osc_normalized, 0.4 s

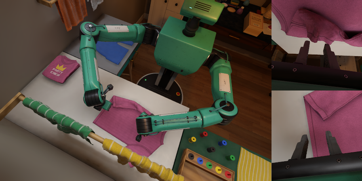R 613 -277 876, -29 2 -96, 7 100 0, 40. L 570 11 866, -50 16 -85, -30 -95 -1, 32. Base. Camera 871 -35 1664, -48 -14 -87, -42 90 9

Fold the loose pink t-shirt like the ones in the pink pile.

[0.000, 0.000, 0.000, 0.000, 0.000, 0.000, 0.27, 0.062, -0.012, 0.002, -0.015, -0.030, -0.015, 0.34, 0.000, 0.000, 0.000]
